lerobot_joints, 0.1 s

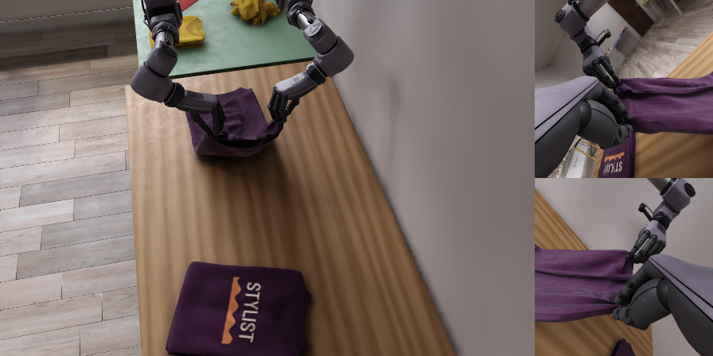R joints -17 -7 124 44 -96 -93, 311 -92 315, 25 23 -94, -10 97 21, 2, tips 15 34 125, 21 51 126, 5 51 125, -11 48 122, -28 49 110. L joints -21 -4 126 48 -90 -88, 296 97 314, 25 -25 -94, 0 97 -26, 2, tips 16 -42 123, 21 -59 126, 5 -58 126, -11 -52 121, -29 -53 109. Torso joints 779. Base. Camera 1423 -153 1370, -65 12 -75, 19 98 0
{"right_j1.pos": -16.6, "right_j2.pos": -7.1, "right_j3.pos": 123.7, "right_j4.pos": 44.3, "right_j5.pos": -95.8, "right_j6.pos": -92.8, "right_grip.pos": 2, "right_thumb_x.pos": 14.6, "right_thumb_y.pos": 33.8, "right_thumb_z.pos": 124.9, "right_index_x.pos": 20.7, "right_index_y.pos": 51.0, "right_index_z.pos": 125.8, "right_middle_x.pos": 5.0, "right_middle_y.pos": 51.0, "right_middle_z.pos": 125.5, "right_ring_x.pos": -10.8, "right_ring_y.pos": 47.5, "right_ring_z.pos": 122.3, "right_little_x.pos": -28.4, "right_little_y.pos": 48.7, "right_little_z.pos": 109.6, "left_j1.pos": -21.0, "left_j2.pos": -4.1, "left_j3.pos": 125.9, "left_j4.pos": 48.3, "left_j5.pos": -89.7, "left_j6.pos": -88.4, "left_grip.pos": 2, "left_thumb_x.pos": 15.7, "left_thumb_y.pos": -41.9, "left_thumb_z.pos": 122.7, "left_index_x.pos": 21.4, "left_index_y.pos": -58.6, "left_index_z.pos": 125.6, "left_middle_x.pos": 5.0, "left_middle_y.pos": -58.3, "left_middle_z.pos": 125.6, "left_ring_x.pos": -11.2, "left_ring_y.pos": -51.6, "left_ring_z.pos": 121.4, "left_little_x.pos": -29.2, "left_little_y.pos": -52.6, "left_little_z.pos": 109.3, "t1.pos": 779.3, "forward.pos": 0.0, "left.pos": 0.0, "turn_left.pos": 0.0}

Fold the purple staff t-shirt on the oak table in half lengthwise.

{"right_j1.pos": -16.9, "right_j2.pos": -7.1, "right_j3.pos": 123.9, "right_j4.pos": 44.3, "right_j5.pos": -95.8, "right_j6.pos": -92.8, "right_grip.pos": 0, "right_thumb_x.pos": 17.5, "right_thumb_y.pos": 58.9, "right_thumb_z.pos": 115.1, "right_index_x.pos": 19.6, "right_index_y.pos": 37.1, "right_index_z.pos": 119.5, "right_middle_x.pos": 5.0, "right_middle_y.pos": 44.0, "right_middle_z.pos": 122.1, "right_ring_x.pos": -10.8, "right_ring_y.pos": 47.4, "right_ring_z.pos": 122.0, "right_little_x.pos": -28.4, "right_little_y.pos": 48.6, "right_little_z.pos": 109.6, "left_j1.pos": -21.4, "left_j2.pos": -4.2, "left_j3.pos": 126.1, "left_j4.pos": 48.3, "left_j5.pos": -89.7, "left_j6.pos": -88.5, "left_grip.pos": 0, "left_thumb_x.pos": 17.7, "left_thumb_y.pos": -57.5, "left_thumb_z.pos": 116.3, "left_index_x.pos": 20.4, "left_index_y.pos": -46.4, "left_index_z.pos": 121.2, "left_middle_x.pos": 5.0, "left_middle_y.pos": -51.3, "left_middle_z.pos": 122.5, "left_ring_x.pos": -11.2, "left_ring_y.pos": -51.4, "left_ring_z.pos": 121.3, "left_little_x.pos": -29.4, "left_little_y.pos": -52.5, "left_little_z.pos": 109.3, "t1.pos": 779.3, "forward.pos": -10.0, "left.pos": -1.0, "turn_left.pos": 0.0}
